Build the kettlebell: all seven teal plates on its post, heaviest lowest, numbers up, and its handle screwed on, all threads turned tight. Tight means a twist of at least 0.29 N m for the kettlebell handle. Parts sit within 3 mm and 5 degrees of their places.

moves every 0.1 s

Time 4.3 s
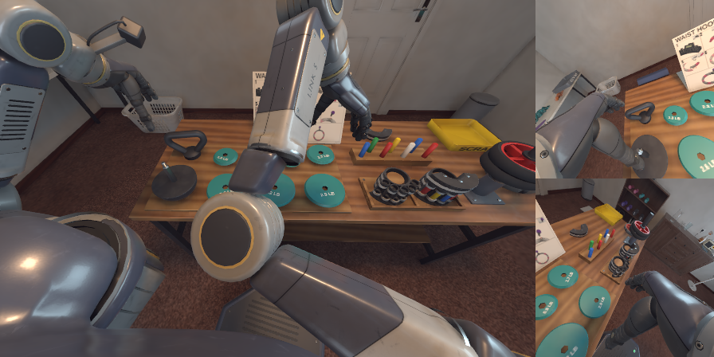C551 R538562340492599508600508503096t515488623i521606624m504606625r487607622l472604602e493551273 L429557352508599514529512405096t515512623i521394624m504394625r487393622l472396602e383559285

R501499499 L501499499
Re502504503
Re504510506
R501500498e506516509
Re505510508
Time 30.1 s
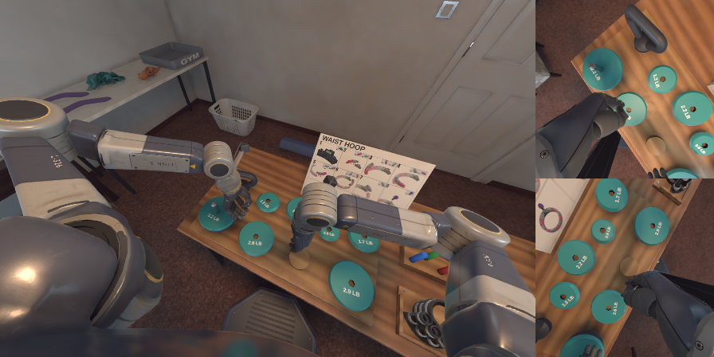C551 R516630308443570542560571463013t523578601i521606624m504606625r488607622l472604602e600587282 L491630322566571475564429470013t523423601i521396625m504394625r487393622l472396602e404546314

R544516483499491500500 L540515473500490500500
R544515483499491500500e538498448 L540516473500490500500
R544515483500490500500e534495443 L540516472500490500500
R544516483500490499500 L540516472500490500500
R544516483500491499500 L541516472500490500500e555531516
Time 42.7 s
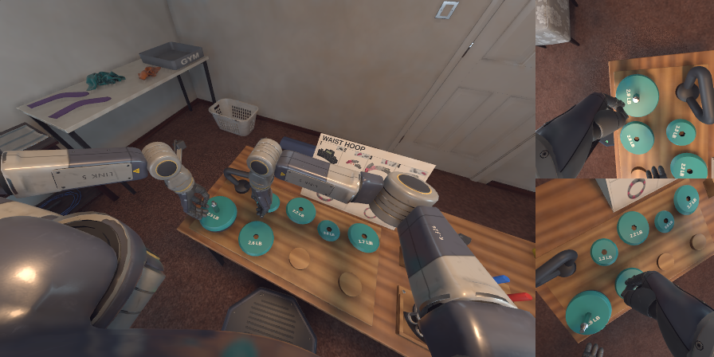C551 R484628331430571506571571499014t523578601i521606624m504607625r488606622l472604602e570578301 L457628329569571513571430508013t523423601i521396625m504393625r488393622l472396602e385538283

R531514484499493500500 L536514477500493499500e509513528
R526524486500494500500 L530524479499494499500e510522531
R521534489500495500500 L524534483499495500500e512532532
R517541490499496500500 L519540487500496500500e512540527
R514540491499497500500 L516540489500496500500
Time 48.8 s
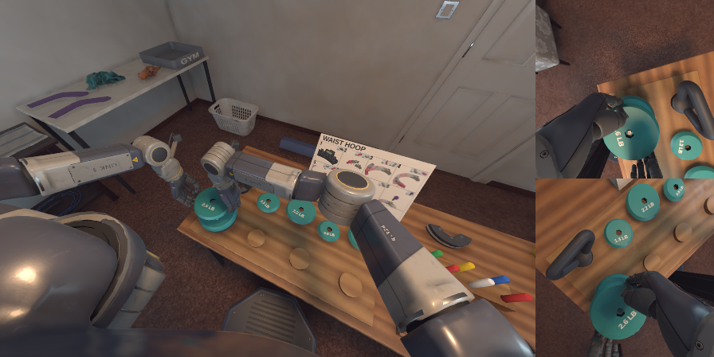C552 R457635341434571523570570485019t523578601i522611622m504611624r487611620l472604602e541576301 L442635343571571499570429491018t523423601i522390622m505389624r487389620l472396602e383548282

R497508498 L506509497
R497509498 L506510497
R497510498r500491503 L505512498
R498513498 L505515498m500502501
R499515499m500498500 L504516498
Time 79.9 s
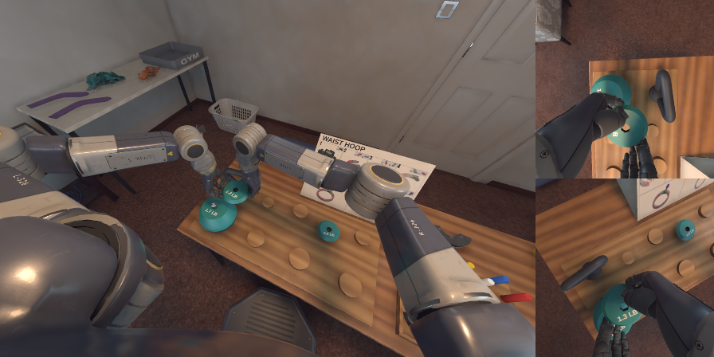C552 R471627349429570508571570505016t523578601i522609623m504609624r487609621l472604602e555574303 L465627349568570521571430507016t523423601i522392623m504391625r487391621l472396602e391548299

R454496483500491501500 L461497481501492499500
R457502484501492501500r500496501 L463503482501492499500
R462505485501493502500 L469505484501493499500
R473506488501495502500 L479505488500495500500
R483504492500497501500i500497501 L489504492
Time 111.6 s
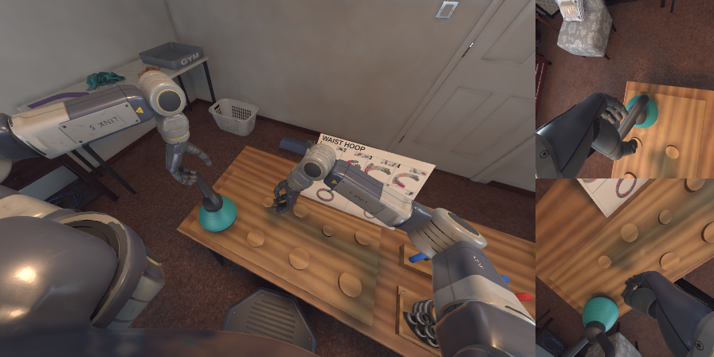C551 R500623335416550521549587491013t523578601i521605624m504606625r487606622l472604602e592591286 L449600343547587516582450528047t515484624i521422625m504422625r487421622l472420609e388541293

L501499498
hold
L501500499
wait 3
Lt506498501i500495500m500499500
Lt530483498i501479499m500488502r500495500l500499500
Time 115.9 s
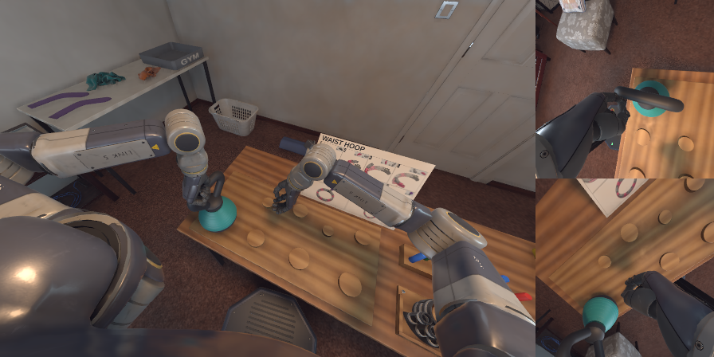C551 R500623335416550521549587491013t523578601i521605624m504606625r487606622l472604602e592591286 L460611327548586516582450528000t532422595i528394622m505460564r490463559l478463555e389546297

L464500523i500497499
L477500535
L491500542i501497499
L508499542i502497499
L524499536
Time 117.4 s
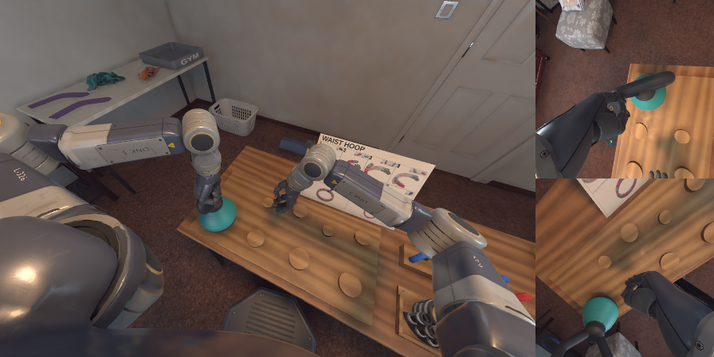C551 R500623335416550521549587491013t523578601i521605624m504606625r487606622l472604602e592591285 L465611327547586516582450527000t532422595i529393622m505460564r490463559l478463555e395547305

L458500500
L460500516i500497499
L470500529
L483500539i501497499
L500500543i501498499
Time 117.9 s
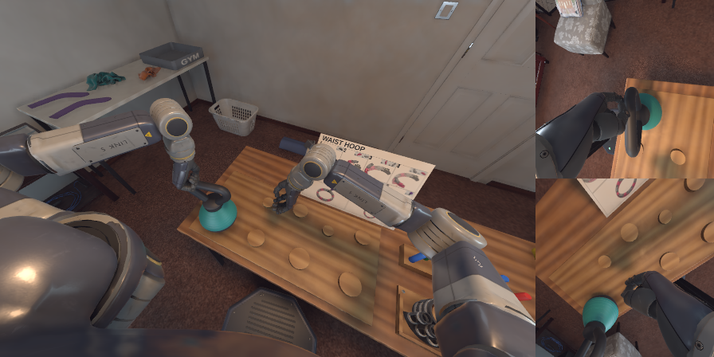C551 R501623336416550521549587491013t523578601i521605624m504606625r487606622l472604602e592591286 L449612341548586516582450528000t532422595i527390621m505460564r490463559l478463555e387548293

L515499541
L529499530i502500500
L540499517
L541499504
L535499493i500503501
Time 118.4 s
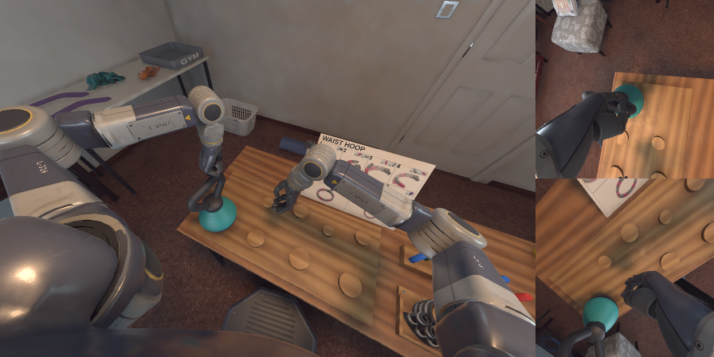C552 R500623335416550521549587491013t523578601i521605624m504606625r487606622l472604602e592591285 L465612353547587516582450528000t532422595i530388620m505460564r490463559l478463555e400548310

L525499488
L516499487
L509499491
L504499495i499500500
hold
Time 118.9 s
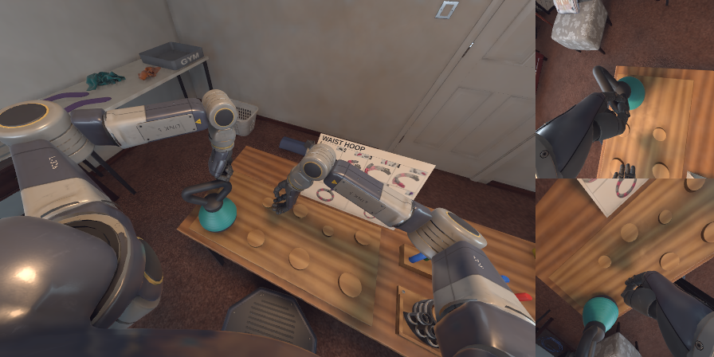C551 R500623335416550521549587491013t523578601i521605624m504606625r487606622l472604602e592591285 L473612348547587516582450527000t532422595i529390621m505460564r490463559l478463555e404548314

hold
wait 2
L503500495
L506500490
L507499483i499501501
L507499478e499503500
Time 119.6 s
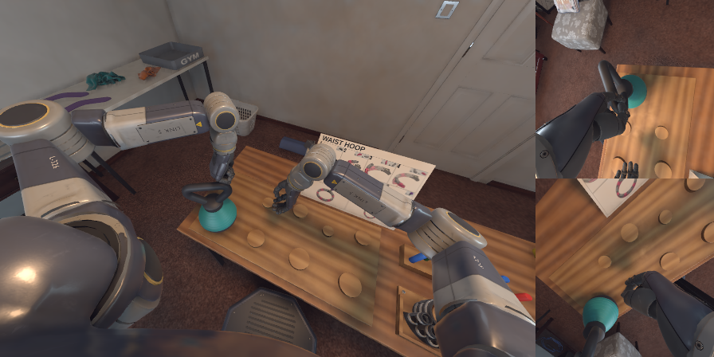C552 R500623335416550521549587491013t523578601i521605624m504606625r487606622l472604602e592591285 L475612345547587516582450527000t532422595i530390621m505460564r490463559l478463555e404547314

L503500472i498501501e496504497
L496500468
L485499467
L474499469i499499499
L464500479i499499499
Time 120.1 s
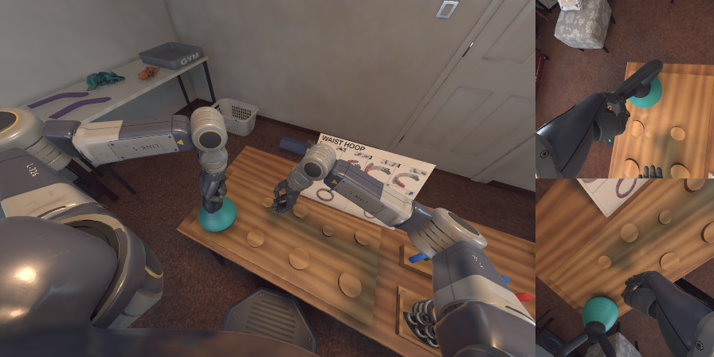C551 R500623335416550521549587491013t523578601i521605624m504606625r487606622l472604602e592590285 L469611329547586517582450527000t532422595i528392623m505460564r490463559l478463555e396547306

L459500492
L460500508i500497499
L466500522
L477500534i502497499
L490500540
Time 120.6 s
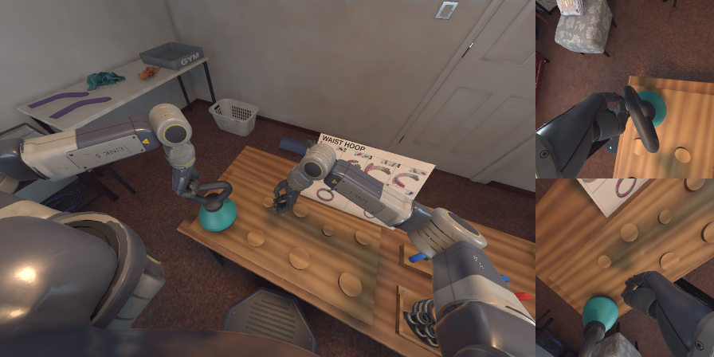C551 R501623336416550521549587491013t523578601i521605624m504606625r487606622l472604602e592590286 L450612336548586516582450528000t532422595i527390621m505460564r490463559l478463555e386548292

L505499540
L519499536i502500500
L531499526
L539499514
L542499499i501502501
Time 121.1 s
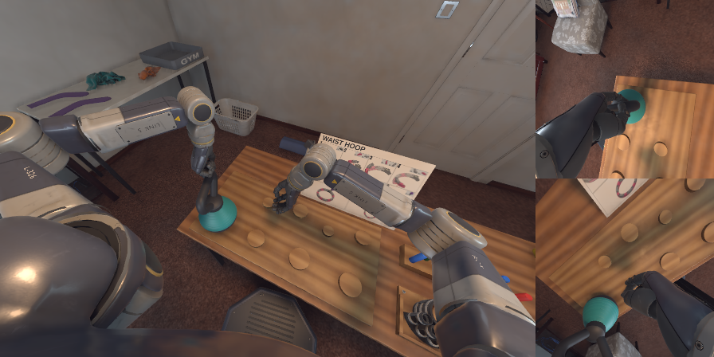C551 R500623335416550521549587491013t523578601i521605624m504606625r487606622l472604602e592590285 L461612353547587516582450528000t532422595i530388620m505460564r490463559l478463555e398548308

L541499485i500503501e522504522
L532499471
L521499462
L506499458i498502501
L492500458
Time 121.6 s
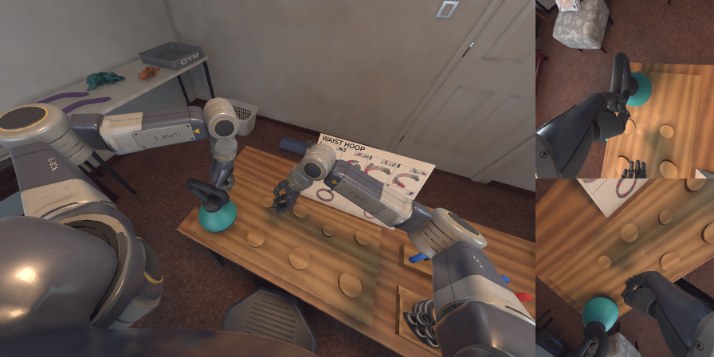C552 R500623335416550521549587491013t523578601i521605624m504606625r487606622l472604602e592590285 L475612338547587517582450527000t532422595i530391622m505460564r490463559l478463555e402549313

L477500465i498501500
L468500474
L470500485i499499499
L476500494
L481500500i500498500
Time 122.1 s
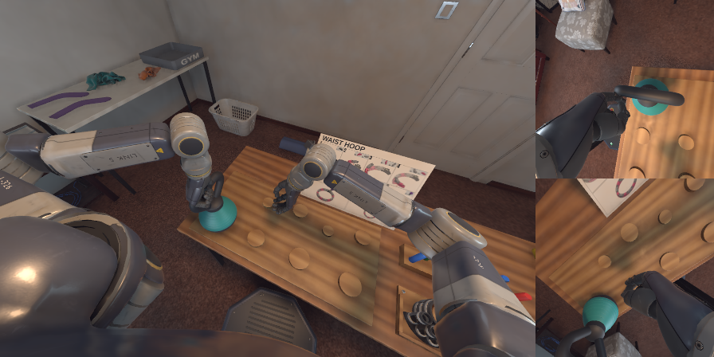C551 R501623335416550521549587491013t523578601i521605624m504606625r487606622l472604602e592591286 L461612326548586517582450527000t532422595i528392621m505460564r490463559l478463555e390548298

L485499504
L487499506i501499500
L487499506i501498499
L487499508
L488499510i502496498
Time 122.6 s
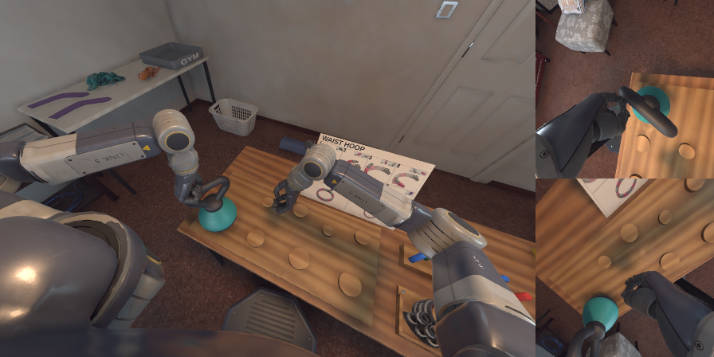C551 R500623336416550521549587491013t523578601i521605624m504606625r487606622l472604602e592591286 L453612330548586516582450528000t532422595i527393622m505460564r490463559l478463555e386548292

L490500511i503496498
L490500514i504494498
L491499517i507494498
L492499519i510493498
L492500521i513492497
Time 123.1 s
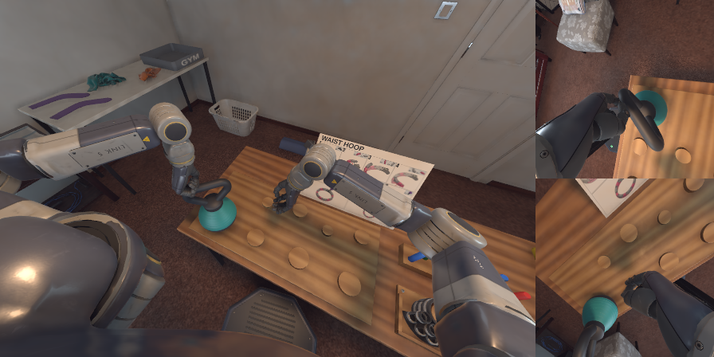C551 R500623336416550522549587491013t523578601i521605624m504606625r487606622l472604602e591591287 L450612336548586515581450530000t532422595i518394622m505460564r490463559l478463555e385549293

L494500523i516492497e504503508
L496500524i520492497
L497500521i521495498
L498500517i521498498
L500499511i517503499
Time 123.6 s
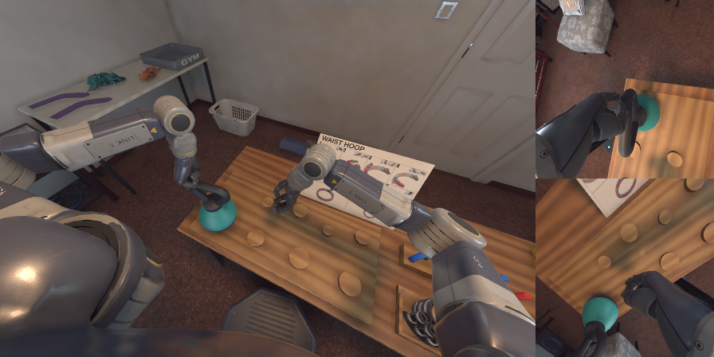C551 R500623336416550521549587491013t523578601i521605624m504606625r487606622l472604602e592591286 L449613343547587515581451531000t532422595i528382618m505460564r490463559l478463554e388550296

L502498506
Li512507502
Li512509503
Li511510504
Rt498484511i500487502m500476500r500478500l500483507 L501499504i510512504
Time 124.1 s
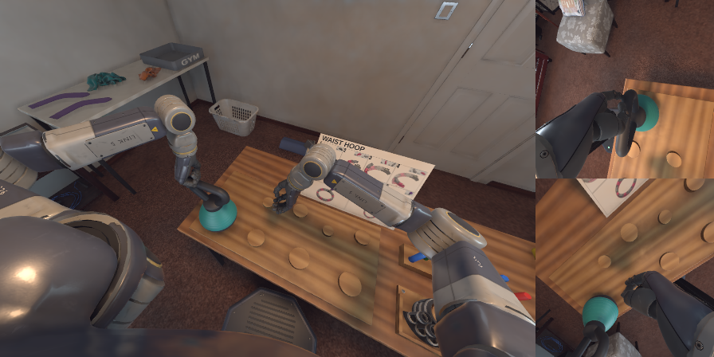C551 R501623336416550521549587491013t523578601i521605624m504606625r487606622l472604602e592591286 L449612344547587515581451531000t532422595i530381617m505460564r490463559l478463554e388550297

Rt497444524i500485501m500485500r500485500l500488506 L501498501i510512504
Rt495425523i500496501m500498500r500498499l500498501 L502497497i510512504
Rt495428511i500511498m500516500r500516499l500511495 L502494492i508513504
Rt498455499m500515500l501509495 L502489489i507511503
Rt495478496r500507500l500507496 L503481489i503511503
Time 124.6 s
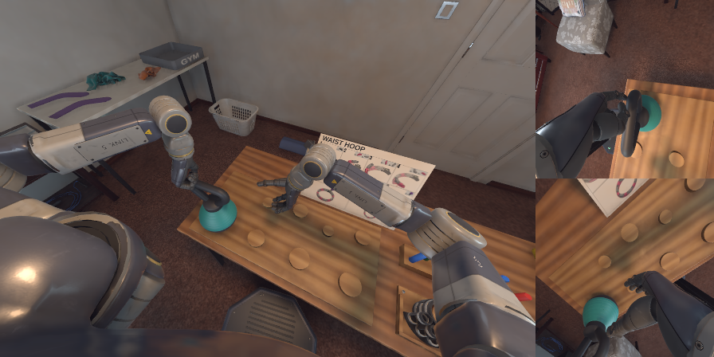C551 R501623336416550521549587491085t518502626i521602625m504602626r487603622l472600605e592591286 L448611340547587516582450530000t532422595i537388620m505460564r490463559l478463555e387548293

Rt497492498r500502500 L502473492i499509503
Rt497497499i500501500l500501500 L498469497i494501501
L493469504i492495500
Rl500500501 L485474512i493493499
L479479518i495495499e499503499
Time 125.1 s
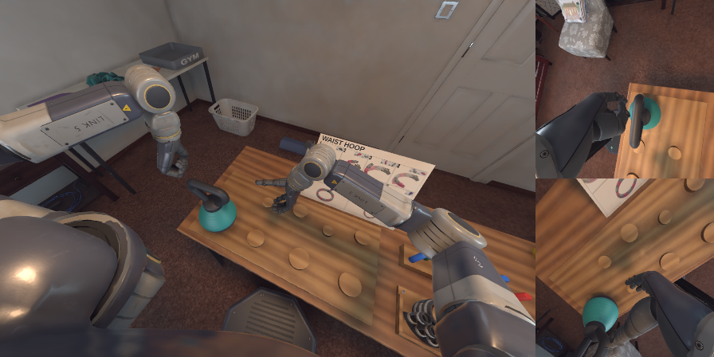C551 R500623335416550521549587491096t515488623i521606624m504606626r487607622l472604602e592591286 L444595341547587516582450528000t532422595i531392622m505460564r490463559l478463554e386541289

Rl500501500 L476484520
L477487519
L482490515
L489493509
L495496504
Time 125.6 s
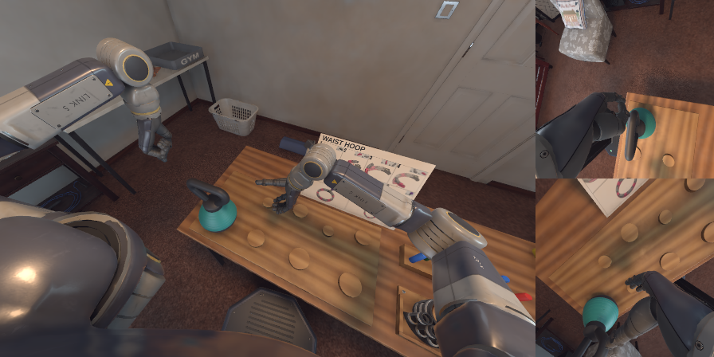C551 R501623335416550521549587491096t515488623i521606624m504606626r487607622l472604602e592590285 L434589350548587516582450527000t532422595i529390622m505460564r490463559l478463554e386541289

hold
hold
hold
Lt500502502
Lt499516517i498501501m500502512r500501503l500500501
Lt494543530i495502502m500490541r500502525l502505512
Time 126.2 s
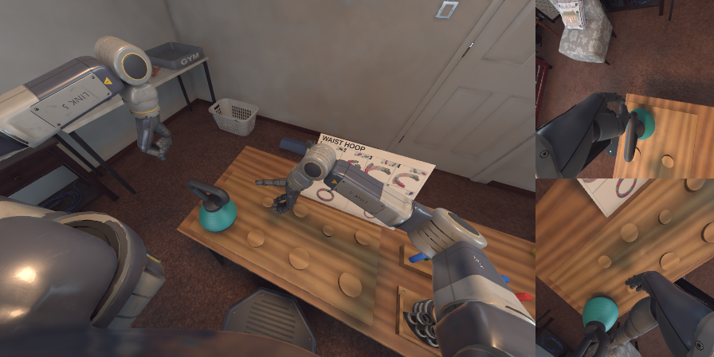C551 R500623335416550521549587491096t515488623i521606624m504606626r487607622l472605602e592590285 L433589351547587516582450527000t532429604i528390622m505462571r490464561l478463555e386541289

Lt489569528i493504502m499459557r498474557l500494540
Lt486573514i494504502m499435547r497437558l496460553
Lt487553500m499443522r498435537l493430534
Lr499456508l496442511
Lt496510497m500488499r500482498l496467494
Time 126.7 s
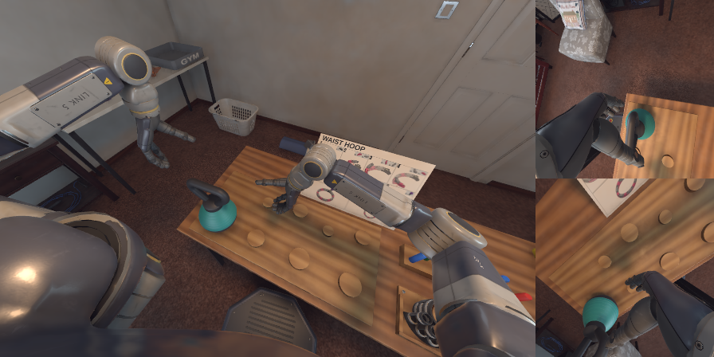C551 R500623335416550521549587491096t515488623i521606624m504606626r487607622l472605602e592590285 L433589351547587516582450527096t516510624i521394624m504397626r488401623l473403606e386541289

Lr500490498
Ll499495497
Lt500501500
hold
hold
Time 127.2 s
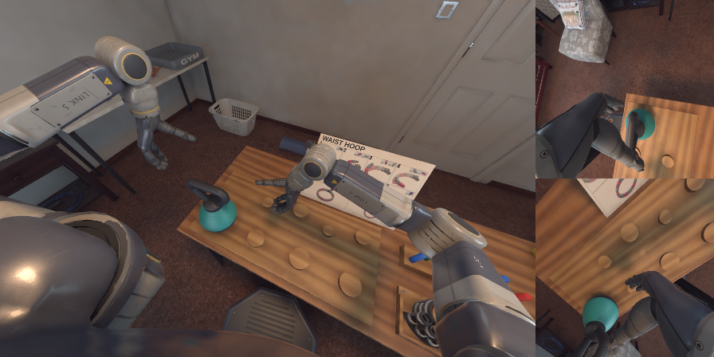C551 R500623335416550521549587491096t515488623i521606624m504606626r487607622l472605602e592590285 L433589351547587516582450527096t515513623i521394624m504394625r488393621l473399604e386541289

hold
hold
hold
hold
hold
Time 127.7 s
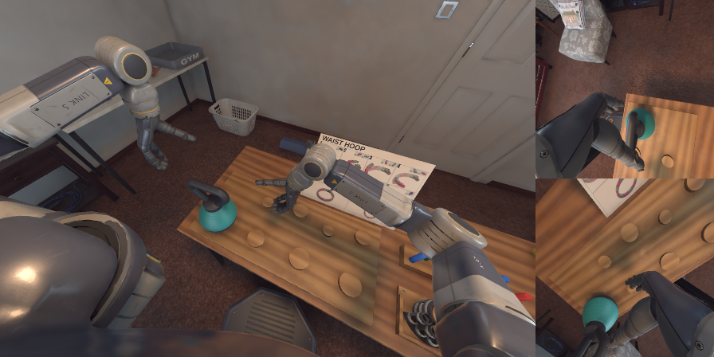C551 R500623335416550521549587491096t515488623i521606624m504606626r487607622l472605602e592590285 L433589351547587516582450527096t515512623i521394624m504394625r488393621l473399604e386541289

done
